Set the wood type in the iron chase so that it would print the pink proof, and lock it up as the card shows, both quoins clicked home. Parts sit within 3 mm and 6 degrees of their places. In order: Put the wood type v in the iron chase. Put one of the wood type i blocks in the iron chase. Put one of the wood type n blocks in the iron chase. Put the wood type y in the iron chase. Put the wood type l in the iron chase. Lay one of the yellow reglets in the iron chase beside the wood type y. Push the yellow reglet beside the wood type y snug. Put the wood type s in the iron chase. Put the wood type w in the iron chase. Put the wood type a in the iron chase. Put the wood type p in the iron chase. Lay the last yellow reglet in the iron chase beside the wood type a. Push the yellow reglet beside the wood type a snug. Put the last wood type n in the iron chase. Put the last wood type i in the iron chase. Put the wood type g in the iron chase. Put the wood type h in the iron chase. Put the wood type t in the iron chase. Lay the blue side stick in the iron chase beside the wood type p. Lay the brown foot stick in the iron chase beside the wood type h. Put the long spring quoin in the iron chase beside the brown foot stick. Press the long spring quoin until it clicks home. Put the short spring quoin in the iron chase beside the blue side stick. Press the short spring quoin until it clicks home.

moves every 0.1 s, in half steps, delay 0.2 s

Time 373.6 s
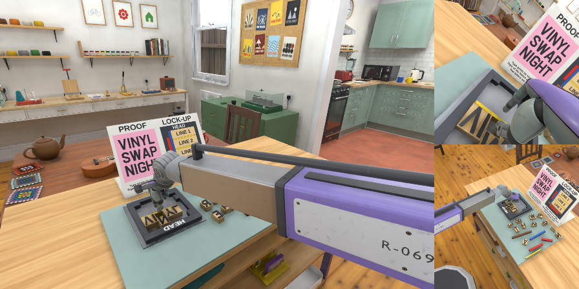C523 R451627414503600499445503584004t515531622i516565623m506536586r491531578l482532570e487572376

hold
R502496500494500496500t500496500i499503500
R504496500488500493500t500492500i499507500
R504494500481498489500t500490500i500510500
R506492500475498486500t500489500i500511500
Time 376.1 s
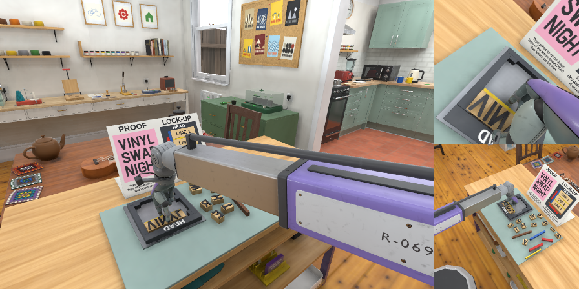C523 R459630404524591465449542575026t515516622i515579623m506536587r491531578l481533571e482569386

R498496504
R493496512i500497500
hold
Ri500499500
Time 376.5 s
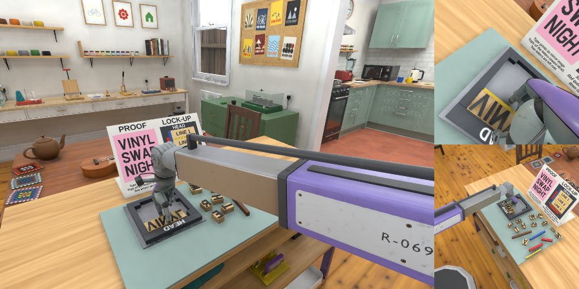C523 R459630404524591465449542575027t515516622i515580623m506536587r491531578l481533571e483569386

hold
R502496500i500501500
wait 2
R502478498t500496500i500504500
R508460505t500493500i500507499
R534456532508508505500
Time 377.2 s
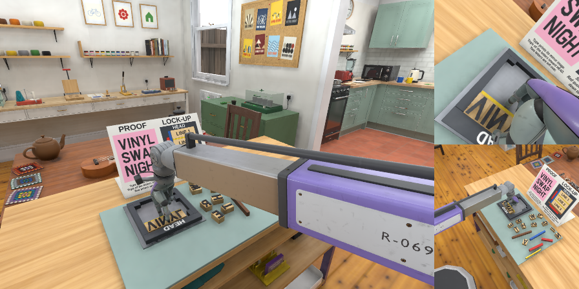C523 R458630406524591465449542575026t515516622i515579623m506536587r491531578l481533571e482569387

R564464566515518509500i500503500
R585478588519524511500
R590490594521524511500
R590496596523524512500
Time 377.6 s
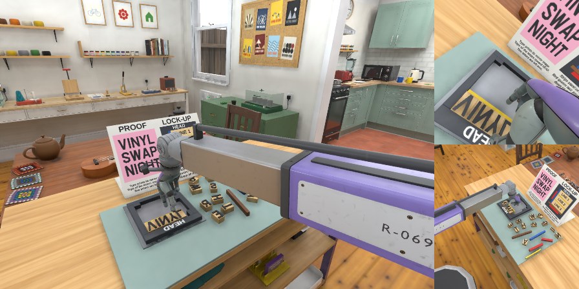C523 R464623412519593468452537580036t515510622i515586622m506536587r491531578l481533571e488563390

R590498596523526510500
R592498598526526508500
R590500596526526508500
R583506585524524506500
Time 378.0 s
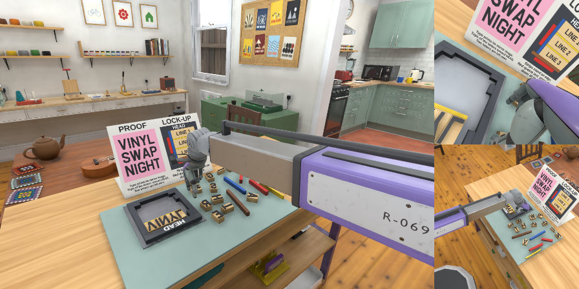C523 R481622432507598480465521591036t515509622i515586623m506536587r491531578l481533571e506564398

R571510575522520505500
R551510553516514503500
R536508536510510501500
R519504517506506500500
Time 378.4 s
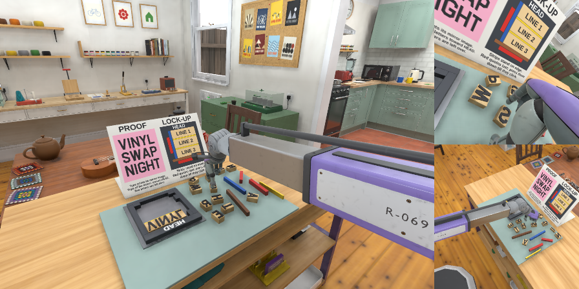C523 R497623451501600495480505598036t515509622i515586623m506536587r491531578l481533571e519568405

hold
hold
hold
R490514497t500503500i500496500
